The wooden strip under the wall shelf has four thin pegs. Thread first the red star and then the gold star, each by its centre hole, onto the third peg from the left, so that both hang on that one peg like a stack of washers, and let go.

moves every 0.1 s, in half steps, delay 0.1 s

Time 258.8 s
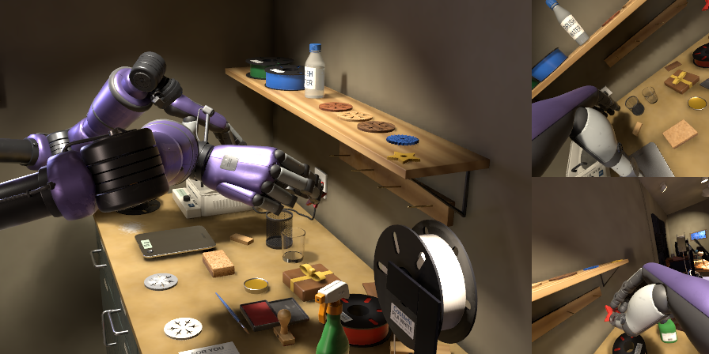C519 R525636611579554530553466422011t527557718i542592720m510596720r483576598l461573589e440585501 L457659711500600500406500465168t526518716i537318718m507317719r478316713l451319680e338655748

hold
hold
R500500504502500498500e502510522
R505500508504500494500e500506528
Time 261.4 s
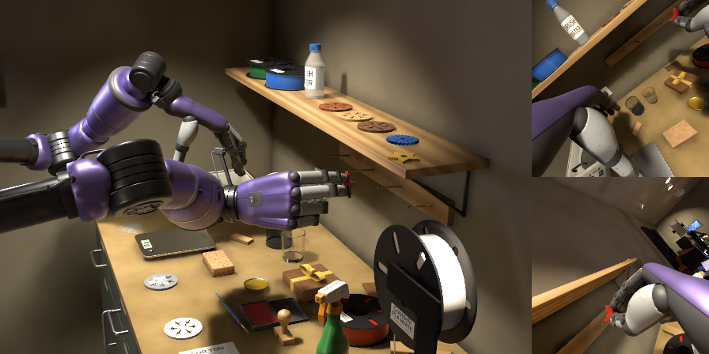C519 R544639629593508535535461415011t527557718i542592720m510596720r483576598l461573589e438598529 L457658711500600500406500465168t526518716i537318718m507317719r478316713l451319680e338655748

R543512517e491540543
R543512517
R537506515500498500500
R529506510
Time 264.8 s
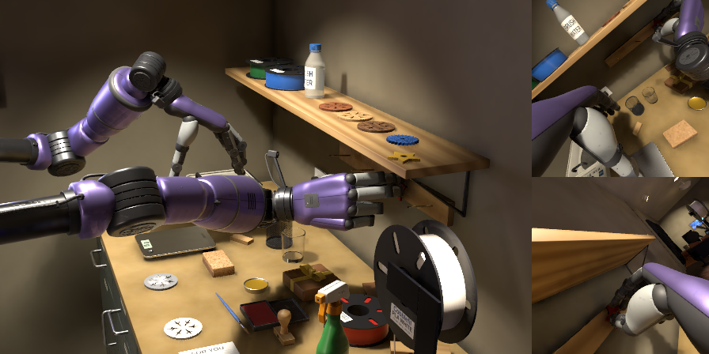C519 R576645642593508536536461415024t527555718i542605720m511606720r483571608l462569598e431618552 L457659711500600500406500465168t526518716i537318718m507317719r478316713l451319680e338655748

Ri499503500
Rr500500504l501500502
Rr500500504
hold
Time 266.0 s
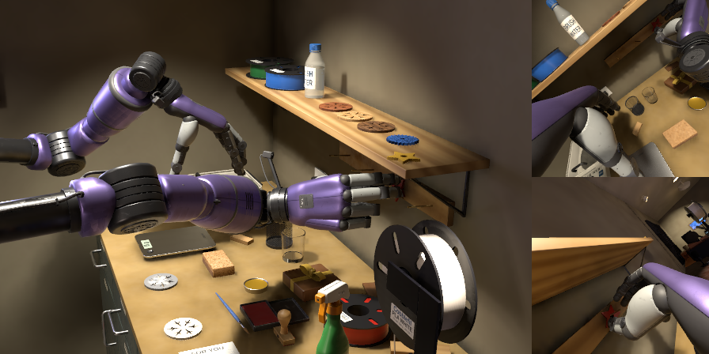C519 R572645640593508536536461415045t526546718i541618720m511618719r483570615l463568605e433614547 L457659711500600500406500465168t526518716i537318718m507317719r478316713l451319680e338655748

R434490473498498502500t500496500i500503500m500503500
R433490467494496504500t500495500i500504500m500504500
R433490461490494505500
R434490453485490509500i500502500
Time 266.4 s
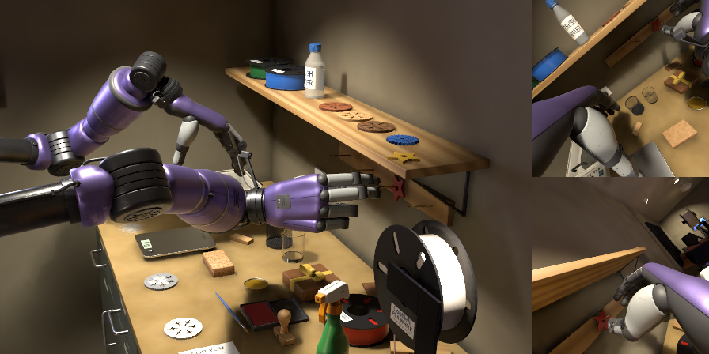C519 R557643634592511537538460417052t526543717i541621720m511621719r483570615l463568605e437603535 L457659711500600500406500465168t526518716i537318718m507317719r478316713l451319680e338655748

R434492447481486513500
R435490441477484514500
R437492438475482516500
R445492440475482518500
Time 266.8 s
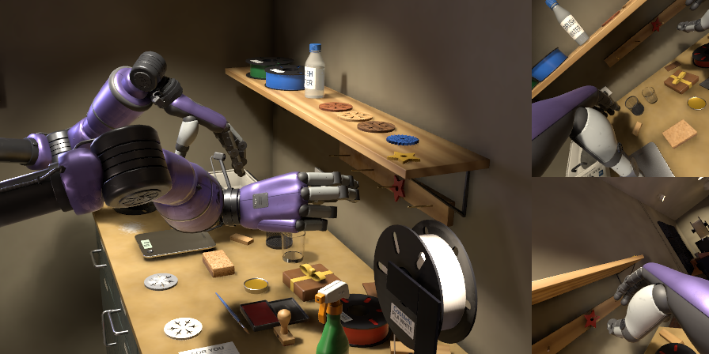C519 R542643623587524544550452428055t526541717i541623720m511622719r483570615l463568605e439587515 L457659711500600500406500465168t526518716i537318718m507317719r478316713l451319680e338655748

R453490439475482518500e485442409
R465490440473480518500e479444409
R476490444473480518500e475450412
R488488443475482518500e474456416
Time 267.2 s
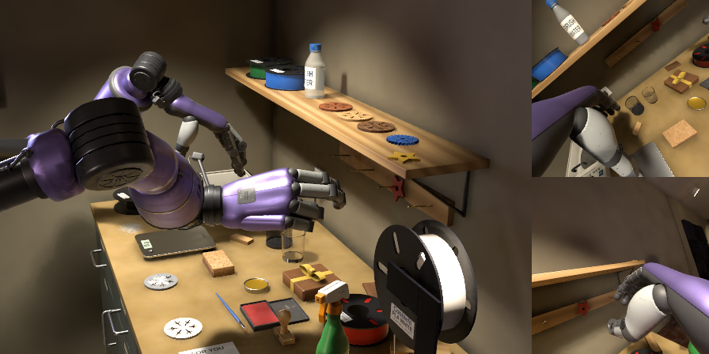C519 R532643610576543549565447446055t526541717i541623720m511622719r483570615l463568605e435571491 L457659711500600500406500465168t526518716i537318718m507317719r478316713l451319680e338655748

R494488442475482518500e475472412
R500486444473482518500e481496403
R502490444473482518500e483510407
R502488446475480518500e482512415
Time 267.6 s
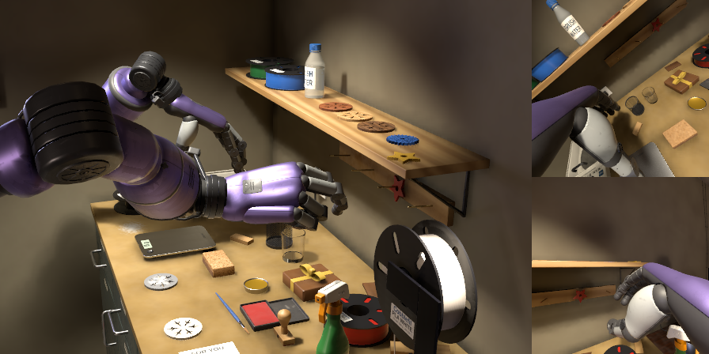C519 R530642598562561549578447467055t526541717i541623720m511622719r483570615l463568605e429562469 L457659711500600500406500465168t526518716i537318718m507317719r478316713l451319680e338655748

R500486448477480516500e483514427
R500484448477482516500e486514441
R502488452479484514500e489512457
R503490458483486511500e494514468
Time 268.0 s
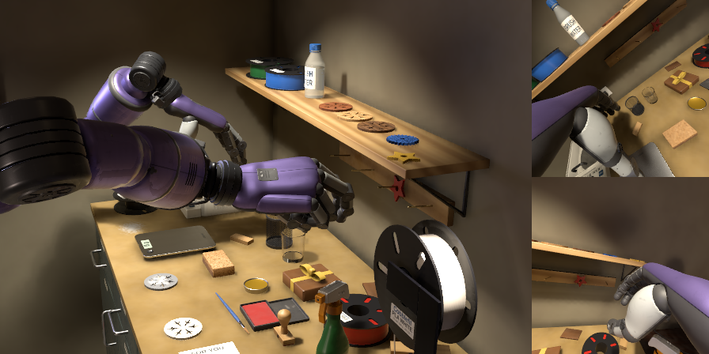C519 R530642587546577543588453489055t526541717i541623720m511622719r483570615l463568605e423562449 L457658711500600500406500465168t526518716i537318718m507317719r478316713l451319680e338655748

R501492464485488509500e501518482
R500490472486490507500e505516492
R500492478490492507500e510514503
R499494484492494505500e513514509
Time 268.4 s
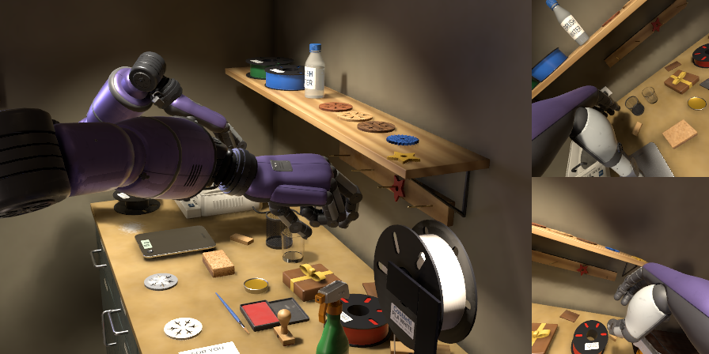C519 R530641579535586537592460505055t526541717i541623720m511622719r483570615l463568605e419564440 L457659711500600500406500465168t526518716i537318718m507317719r478316713l451319680e338655748

R499496488e517518511
R497496492498500500500e517516515
hold
hold
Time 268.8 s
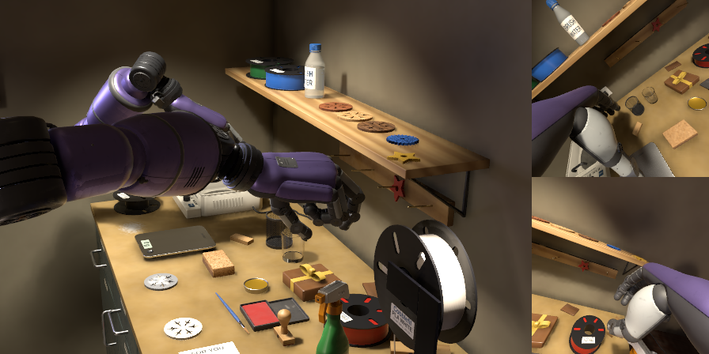C519 R530641576532588534593463509055t526541717i541623720m511622719r483570615l463568605e418565438 L457659711500600500407500465168t526518716i537318718m507317719r478316713l451319680e338655748

hold
hold
R498494500 L496492498
R496486500e525520512 L496484498e509498485
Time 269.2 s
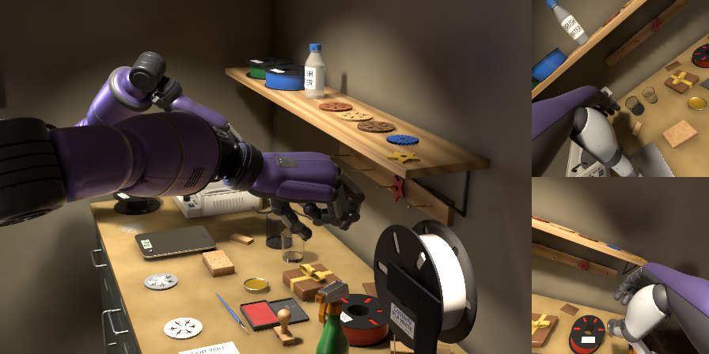C519 R530641576532588534593463509055t526541717i541623720m511622719r483570615l463568605e419565438 L457659711500600500406500465168t526518716i537318718m507317719r478316713l451319680e338655748

R496474500e527524508 L498474498e508492479
R498464496e525514508 L498464498e508480479
R496460496e523504510 L496460498e509472481
R498454500502500498500e521498512 L498452500e509464481
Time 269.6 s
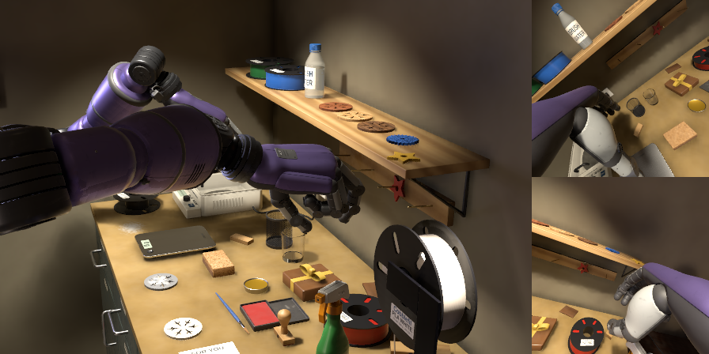C519 R530636576532589534593463509055t526541717i541623720m511622719r483570615l463568605e420567436 L457654711500600500406500465168t526518716i537318718m507317719r478316713l451319680e339652746

R498446500e519494515 L498446498e511460481
R498448498e517492515 L498448498e511462483
R496460498e517490517 L498458498e507468485
R498464500e517488519 L498464498e505470486
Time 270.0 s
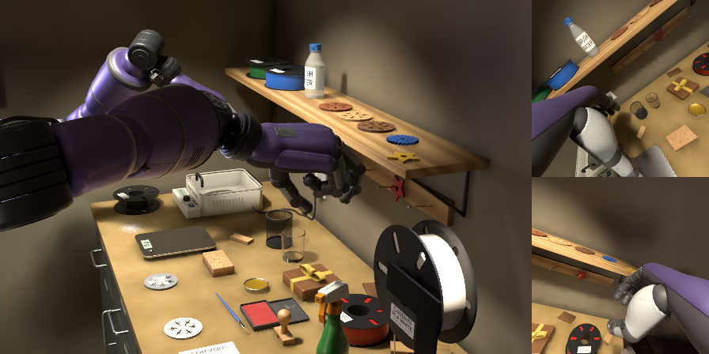C519 R530625576533588534592462509055t526541717i541623720m511622719r483570615l463568605e421564434 L457642711500600500406500465168t526518716i537318718m507317719r478316713l451319680e340643743

R500460500e517486519 L498460500e505468486
R498458498e517484519 L496458500e505466486
R494458498e515480519 L496456498e505464488
R496460500e516482521 L498460498e505466488
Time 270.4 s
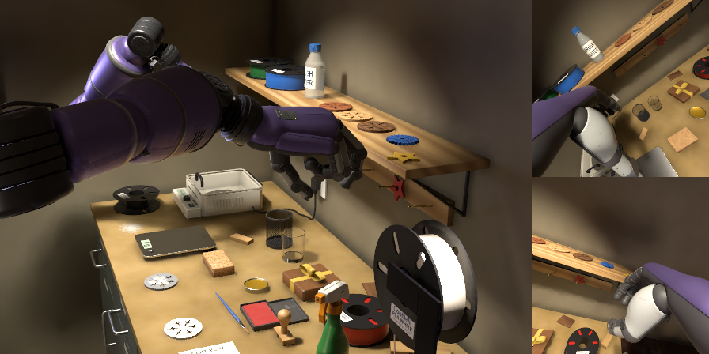C519 R530617576533588534592463509055t526541717i541623720m511622719r483570615l463568605e422560433 L457634711500600500406500465168t526518716i537318718m507317719r478316713l451319680e339636742

R498464500e518484521 L498462498e505468486
R498460500e518482521 L498460498e505466486
R496454498e516478521 L498454498e507462485
R496456498e516480521 L496454498e507462487
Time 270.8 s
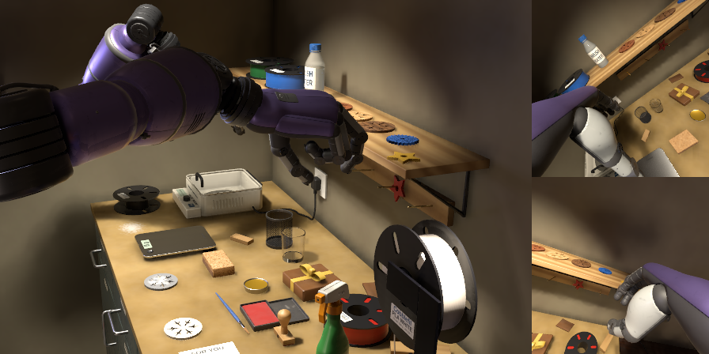C519 R530608576533588534592463509055t526541717i541623720m511622719r483570615l463568605e422554433 L457626711500600500407500465168t526518716i537318718m507317719r478316713l451319680e339628741

R498462498e516482523 L498460498e505464488
R498462500e518482523 L500462498e505466488
R498460500e516480523 L498462498e507466487
R496462498e516482523 L496460498e507468487
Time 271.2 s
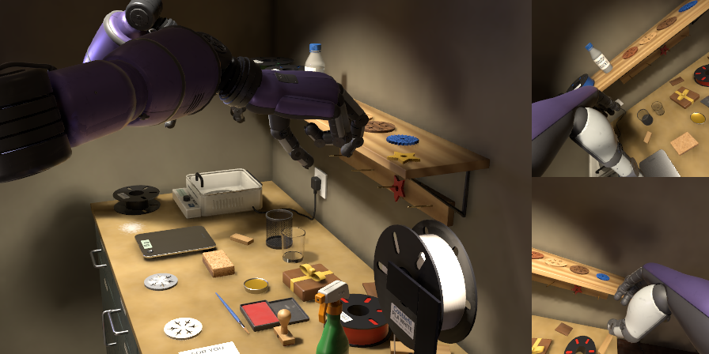C519 R530599576533588534592463509055t526541717i541623720m511622719r483570615l463568605e423549433 L457617711500600500406500465168t526518716i537318718m507317719r478316713l451319680e339619739

R496464498e518486523 L496464500e507470487
R498462498500500500500e518484523 L498462500e507468487
R500462498e518484523 L498462498e507466485
R498460500e518482523 L498458498e507462485
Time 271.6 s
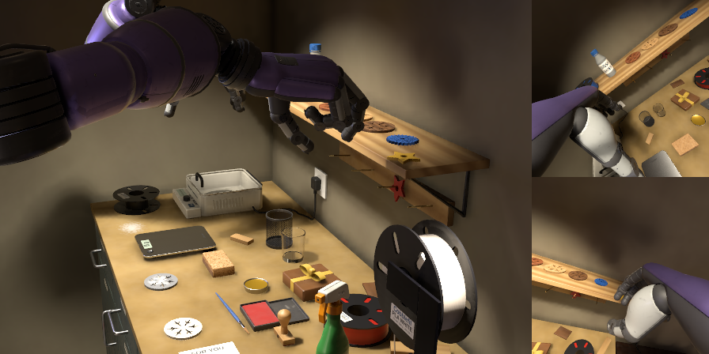C519 R530591576533588534592463509055t526541717i541623720m511622719r483570615l463568605e423543433 L457609711500600500406500465168t526518716i537318718m507317719r478316713l451319680e339612738

R496454500e518480523 L498452498e509460485
R496456498e518482523 L496456498e509462485
R496460498e518486523 L498460498e509464485
R498466500e518490523 L498464498e509468483
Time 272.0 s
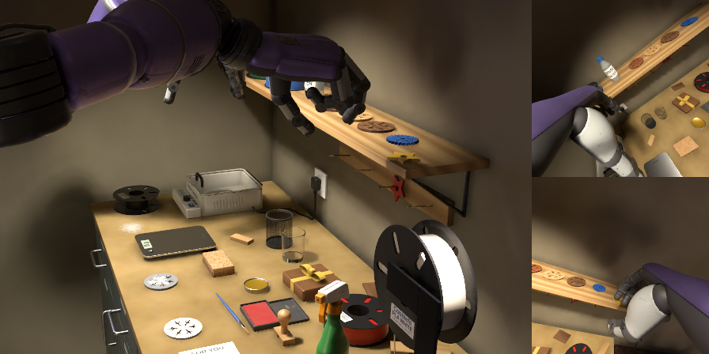C519 R530582576532588534592463509055t526541717i541623720m511622719r483570615l463568605e424538433 L457600711500600500407500465168t526518716i537318718m507317719r478316713l451319680e339604737

R498470500e520494523 L498470498e507472483
R496480500e518504523 L498478498e507480485
R496488500e518516525 L496488498e511492485
Re516520525 Le509502487
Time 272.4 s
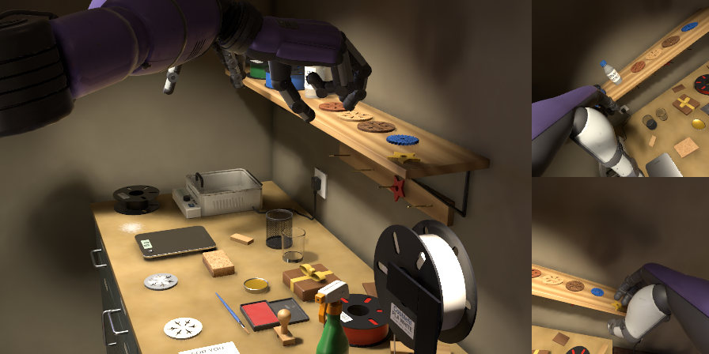C519 R530576576532588534592463509055t526541717i541623720m511622719r483570615l463568605e424535432 L457594711500600500406500465168t526518716i537318718m507317719r478316713l451319680e339598735

hold
hold
hold
hold
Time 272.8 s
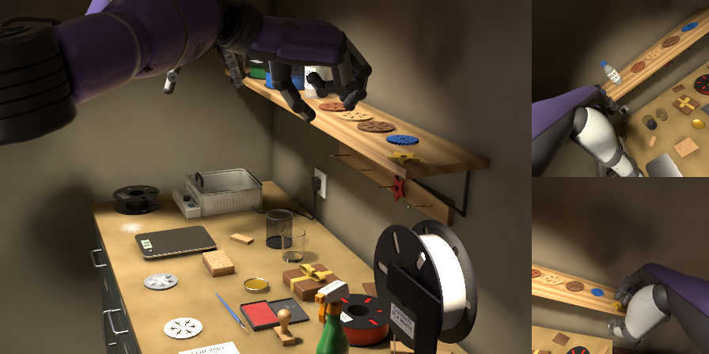C519 R531576576532588534592463509055t526541717i541623720m511622719r483570615l463568605e425537433 L457594711500600500406500465168t526518716i537318718m507317719r478316713l451319680e339599735

R506498500498498502500
R518498499494496504500
R534496499490492507500
R548494498487488509500
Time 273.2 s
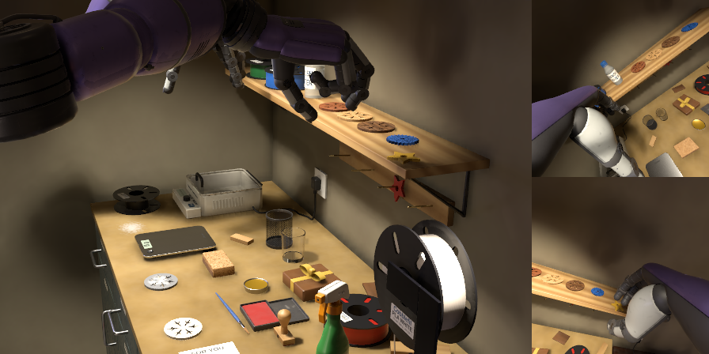C519 R532576576530590533593465511055t526541717i541623720m511622719r483570615l463568605e425536434 L457594711500600500407500465168t526518716i537318718m507317719r478316713l451319680e339599735

R564494497481486511500 L498496500
R576494496479484512500
R578494498481486509500
R572494499482488505500
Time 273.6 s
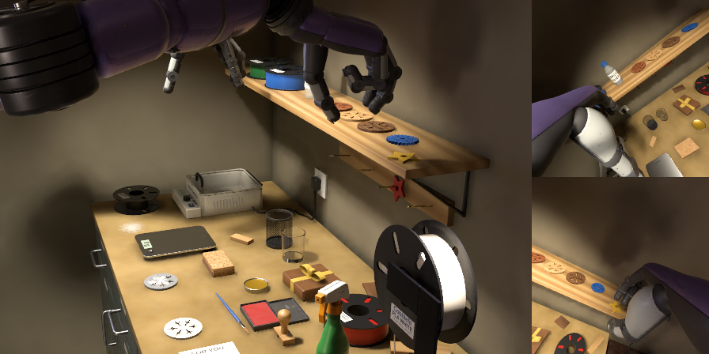C519 R545577575516596522594478528055t526541717i541623720m511622719r483570615l463568605e430531447 L457593711500600500407501464168t526518716i537318718m507317719r478316713l451319680e339599735

R564494499482490503500
R558494498484492501500
R550496498486492499500
R540498499488494499500
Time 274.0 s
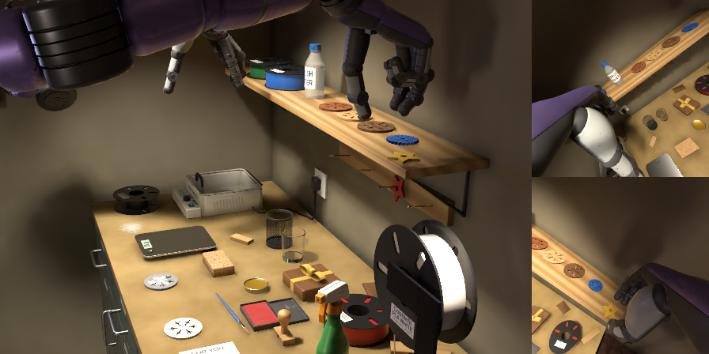C519 R560577575504600509591493541055t526541717i541623720m511622719r483570615l463568605e436528470 L457593711500600500407501464168t526518716i537318718m507317719r478316713l451319680e339599735

R526498498492498497500
R512498497494500494500
R504498496
hold
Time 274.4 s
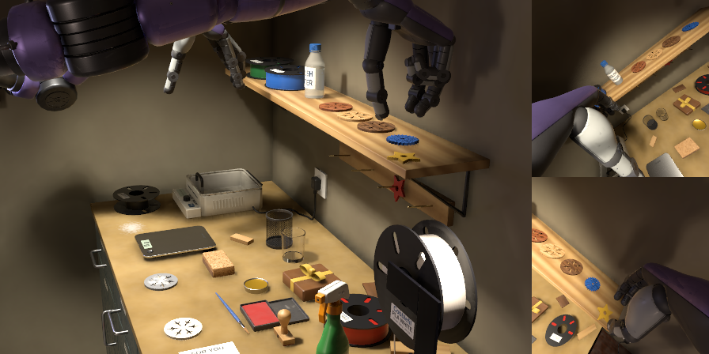C519 R567577575500600502589499546055t526541717i541623720m511622719r483570615l463568605e437527485 L457594711500600500407500464168t526518716i537318718m507317719r478316713l451319680e339598735

hold
hold
hold
hold
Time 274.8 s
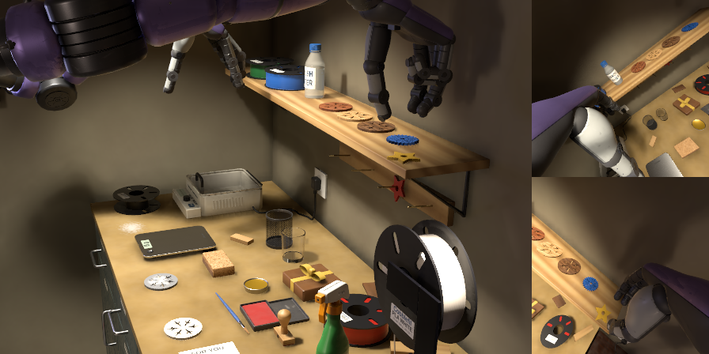C519 R568577574503600501589497545055t526541717i541623720m511622719r483570615l463568605e437527484 L457593711500600500406500465168t526518716i537318718m507317719r478316713l451319680e340598735

hold
R498506500
R500520504500498500500
R505538510
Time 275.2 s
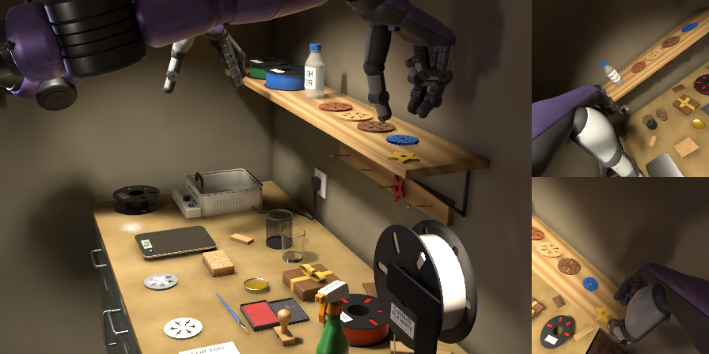C519 R568578575503600501589497545055t526541717i541623720m511622719r483570615l463568605e437527484 L457593711500600500406500465168t526518716i537318718m507317719r478316713l451319680e340598735

R507548516502498498500
R507550514502498496500 L498498498
R505546510502498496500
R502538506
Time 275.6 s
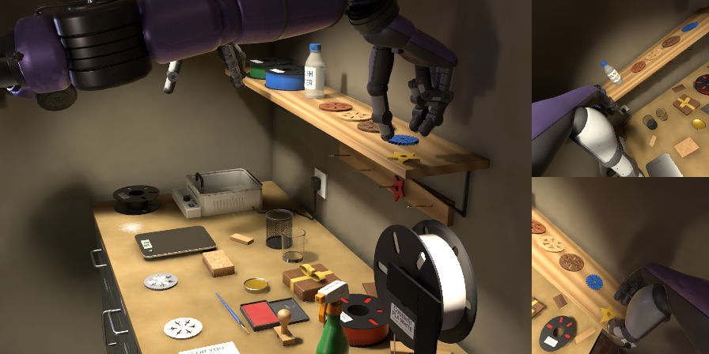C519 R570589578503600502588496547055t526541717i541623720m511622719r483570615l463568605e438533487 L457594711500600500407500465168t526518716i537318718m507317719r478316713l451319680e340598735

R500532502
R498528500
R496526500
R494520498
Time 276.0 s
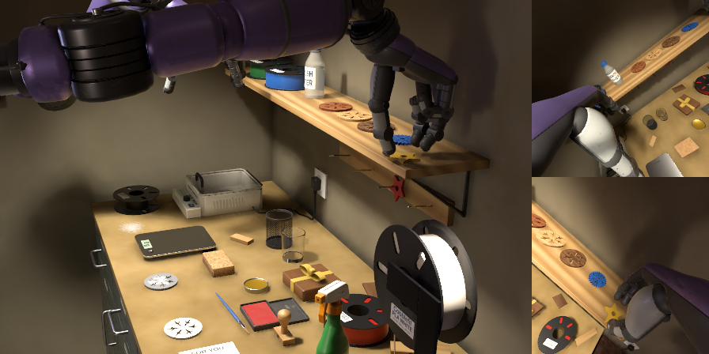C519 R572597579504600502588496547055t526541717i541623720m511622719r483570615l463568605e439537487 L457594711500600500407500465168t526518716i537318718m507317719r478316713l451319680e340598735

R494512498
R494502498
hold
R494498500
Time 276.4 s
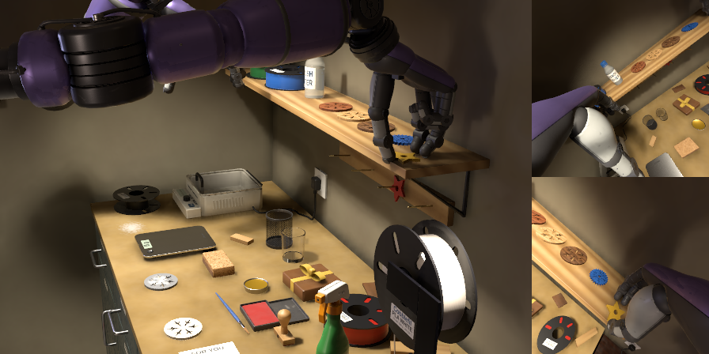C519 R572600579504600503588495547055t526541717i541623720m511622719r483570615l463568605e439539486 L457593711500600500406500465168t526518716i537318718m507317719r478316713l451319680e340598735

hold
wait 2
R494502498
R494504498
hold
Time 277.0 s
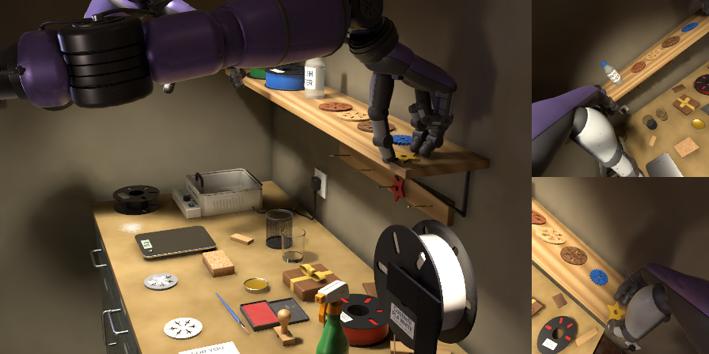C519 R572600579504600503588495547055t526541717i541622720m511622719r483570615l463568605e439539485 L457593711500600500407500465168t526518716i537318718m507317719r478316713l451319680e340598735

R496504498
hold
Rt500501501i501500500
hold
Rm501501500
Rt500506500i500496500m500496500
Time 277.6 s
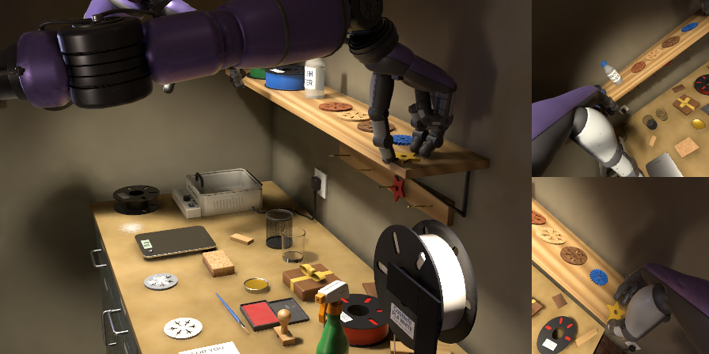C519 R572600579504600503588495547055t526541718i542622719m511622719r483570615l463568605e439539485 L457593711500600500406500465168t526518716i537318718m507317719r478316713l451319680e340598735

Rt500507499i500495500m500495500
Rt500508499i499494500m500495500
Rt500507499i499494500m500495500
Ri500494500m500495500
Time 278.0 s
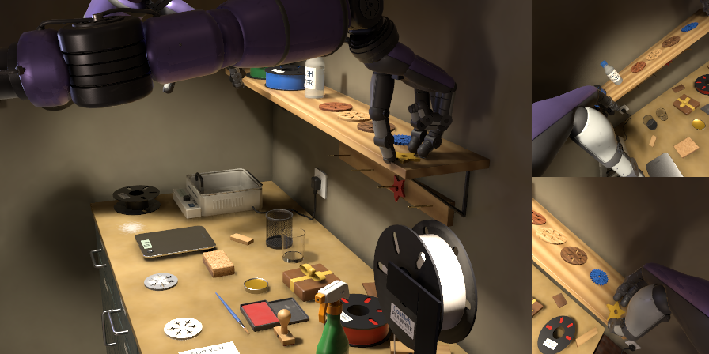C519 R571600579504600503588495547046t526545718i542618720m511618719r483570615l463568605e439539486 L457593711500600500407500465168t526518716i537318718m507317719r478316713l451319680e340598735

Rt500500499i500494500m500495500
Ri500493500m500495500
Ri500493499m500495500
Rt501500500i500492499m500495500
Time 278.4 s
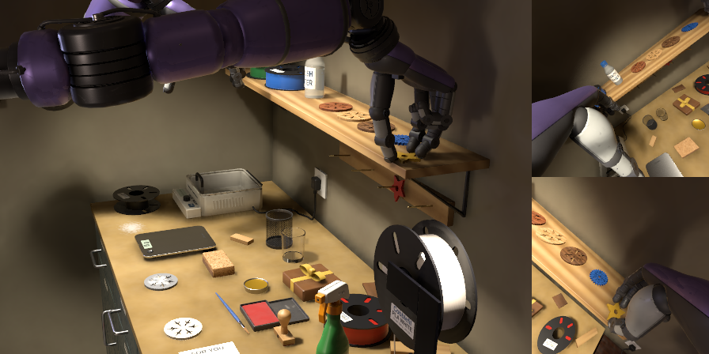C519 R572600579504600503588495547041t526545717i542613720m511611719r483570615l463568605e439539486 L457593711500600500407500465168t526518716i537318718m507317719r478316713l451319680e340598735

Ri500493499m500495500
Ri500494500m500495500
Ri499494500m500495500
Ri499494500m500495500
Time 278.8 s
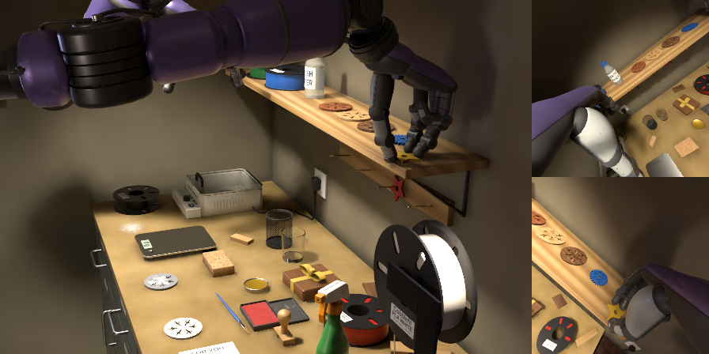C519 R572600579505600503588494547034t526545717i542606720m511604719r483570615l463568605e439539485 L457593711500600500407500465168t526518716i537318718m507317719r478316713l451319680e340598735

Ri499492499m500495500
Ri500492499m500495500
Ri500492499m500495500
Ri500492499m500494500
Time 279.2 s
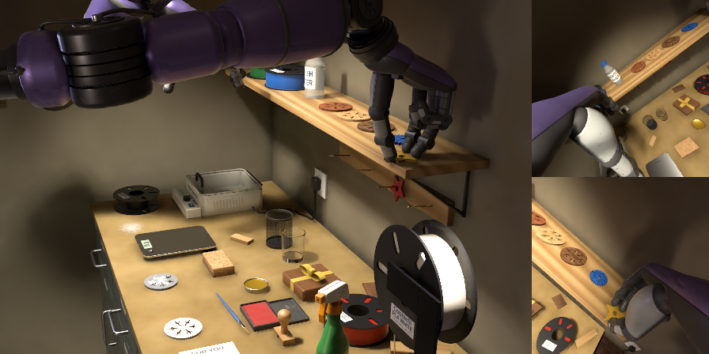C519 R572600579505600503588494547028t526544717i542600720m511598720r483570615l463568605e439539485 L457593711500600500406500465168t526518716i537318718m507317719r478316713l451319680e340598735

Rt500501500i499492499m500494499
Rt500507499i499498499m500499499r500500499l500500499
Rt500511499m500499498r500501496l500501496
Rr500500495l501501495
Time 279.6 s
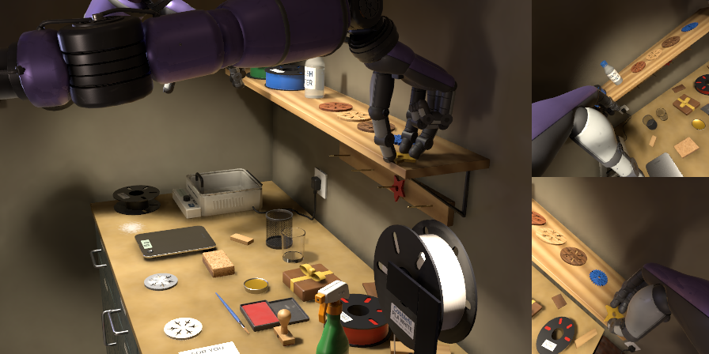C519 R572600579505600503588494547025t527543718i542594720m511595720r483570615l463568604e439539485 L457593711500600500407500465168t526518716i537318718m507317719r478316713l451319680e340598735

Rt500509499i499498499m500497499r500500495l501501496
R496508498t500507499r500501495l501501496
hold
Rr500502497l500501497
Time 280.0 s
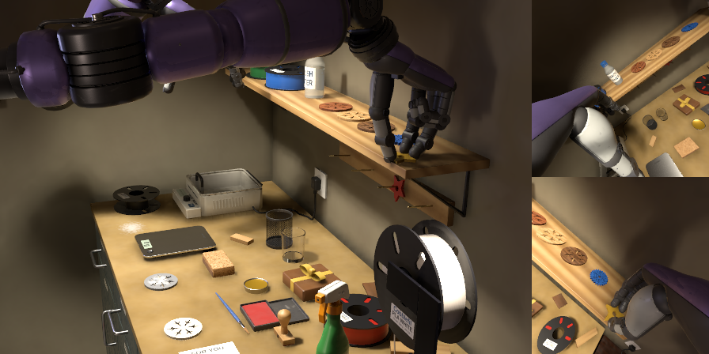C519 R571600579504600503588495547024t526546718i542596720m511597720r483571609l463570598e439539486 L457593711500600500407500465168t526518716i537318718m507317719r478316713l451319680e340598735

hold
hold
hold
Rr499500499
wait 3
R496504498
R496502498
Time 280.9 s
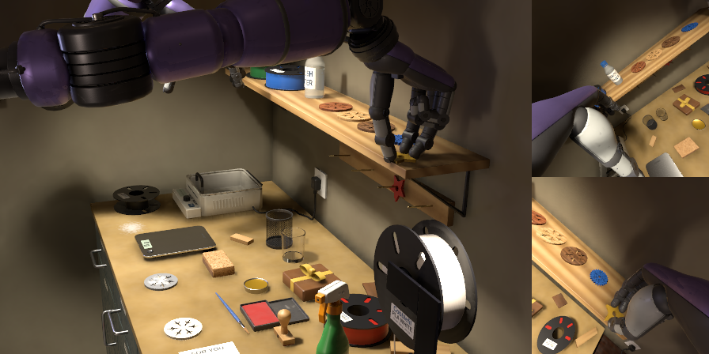C519 R571600579504600503588495547024t526545718i542596719m511597720r482572605l462571595e439539486 L457593711500600500407500465168t526518716i537318718m507317719r478316713l451319680e340598735

R496498498
R496496498
hold
R494496498
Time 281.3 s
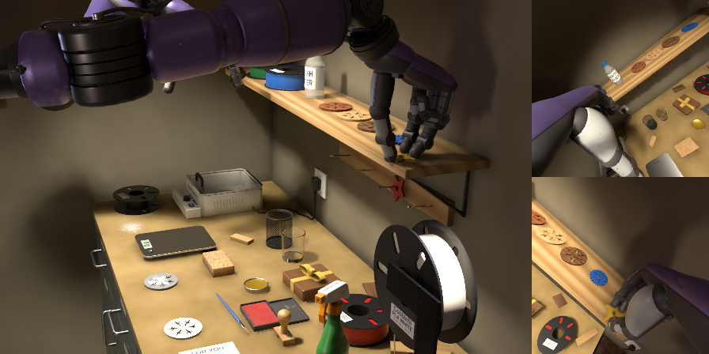C519 R572600579504600503588495547023t527546718i541595719m511597720r482572605l462571595e439539486 L457593711500600500407500465168t526518716i537318718m507317719r478316713l451319680e340598735

hold
Ri500499500m499496498r500501499l501500499
R496498498t500508498i499495499m499495498
Rt500507499m500495499r500501498
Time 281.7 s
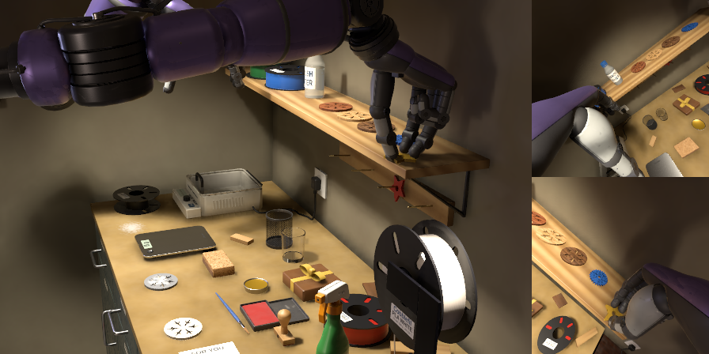C519 R572599579504600503588495547018t527550717i542595719m511595719r483572605l462571595e439539486 L457593711500600500406500465168t526518716i537318718m507317719r478316713l451319680e340598735

Rt500507499i499495499m500495499r500501497l500501498
Rt500506499i499495499r500502496l500501497
Rt500507499m500496498r500501497
Rt500505499i500501499m500501498r500499502l501499501
